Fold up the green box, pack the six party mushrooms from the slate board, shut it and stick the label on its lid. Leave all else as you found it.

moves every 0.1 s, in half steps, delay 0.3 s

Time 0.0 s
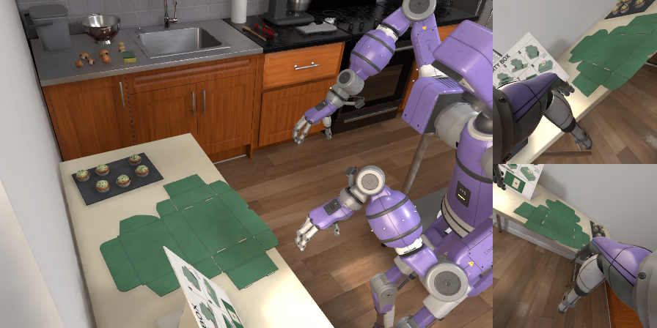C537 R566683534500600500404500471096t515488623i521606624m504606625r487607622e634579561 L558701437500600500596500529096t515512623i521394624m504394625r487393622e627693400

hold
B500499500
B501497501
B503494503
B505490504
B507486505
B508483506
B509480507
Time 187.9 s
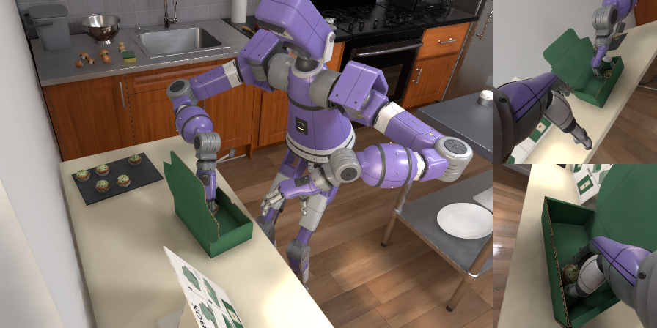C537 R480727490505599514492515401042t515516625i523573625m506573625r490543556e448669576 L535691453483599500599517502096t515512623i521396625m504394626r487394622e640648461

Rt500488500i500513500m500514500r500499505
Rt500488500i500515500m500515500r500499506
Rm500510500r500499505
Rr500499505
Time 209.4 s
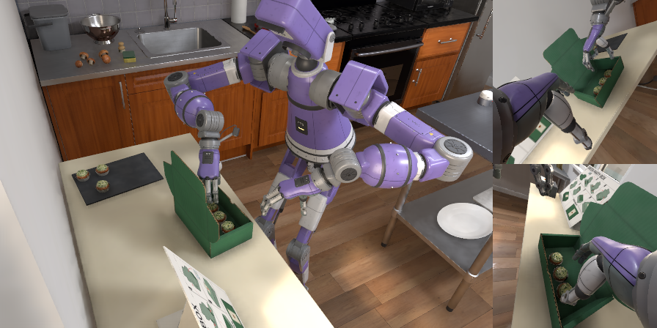C537 R480706493510599499488500401076t515501624i524592625m506592625r490540566e445660589 L535691453483599500598517502096t515512623i521396625m504394626r487394622e640648461

R434498589501504506500
R425500580501504506500
R417502568501504506500
R409504550502504508500
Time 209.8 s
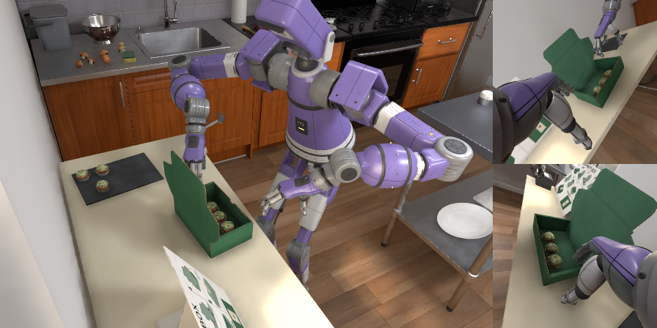C537 R467706512507600499487500401076t515501624i524592625m506592625r490540566e447653612 L535691453483598500598517502096t515512623i521396625m504394626r487394622e640648461

R403504533502504508500
R392504520501506511500
R390506510502506513500
R388506507502506513500
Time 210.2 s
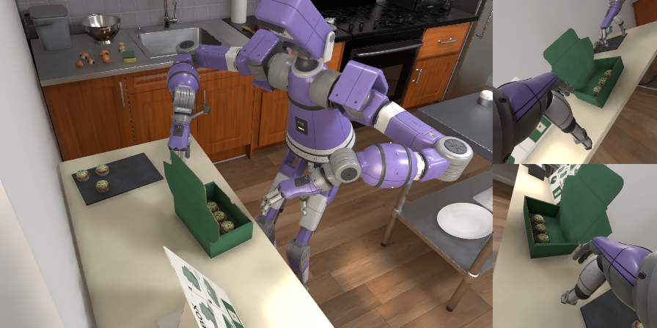C537 R449706525502600499484499401076t515501624i524592625m506592625r490540566e451647623 L535691453483599500598517502096t515512623i521396625m504394626r487394622e640648461

R387506505499506512500
R387506505499508512500e490502478
R385508506500508513500
R387506505500506513500
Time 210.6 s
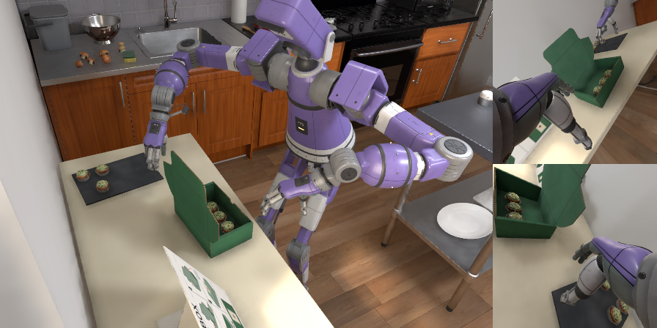C537 R426707527494600500480499402076t515501624i524592625m506592625r490540566e451648622 L535691453483599500599517502096t515512623i521396625m504394626r487394622e640648461

R388510507502506513500
R393512513501506511500
R400520518500504509500
R410532529
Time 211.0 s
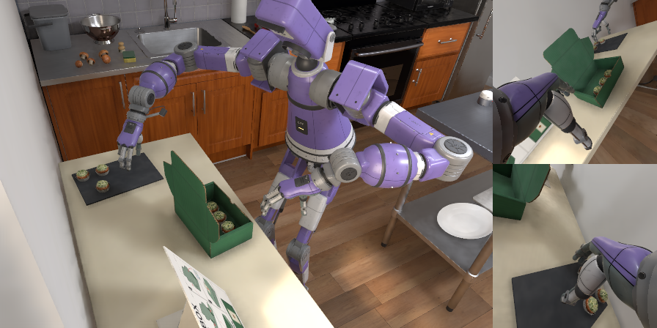C537 R403709528486599500476496403076t515501624i524592625m506592625r490540566e448650615 L535691453483599500599517502096t515512623i521396625m504394626r487394622e640648461

R425536533500502504500
R455528526
hold
R498502501
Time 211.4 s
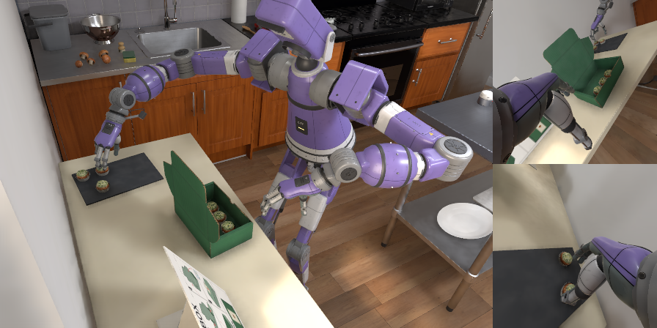C537 R383714533482598500474496404076t515501624i524592625m506592625r490540566e446654608 L535691453483599500599517502096t515512623i521396625m504394626r487394622e640648461

hold
hold
hold
hold
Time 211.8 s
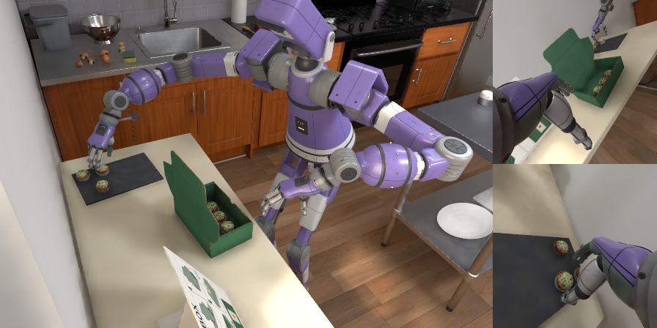C537 R379716535481598500473495404076t515501624i524592625m506592625r490540566e446655607 L535691453483599500599517502096t515512623i521396625m504394626r487394622e640648461

hold
R493526503t500506500i500495500m500494500
R487550506t500512500i500489500m500489500
R489554505t500512500i500488500m500488500
R495538503t500511500i500488500m500488500
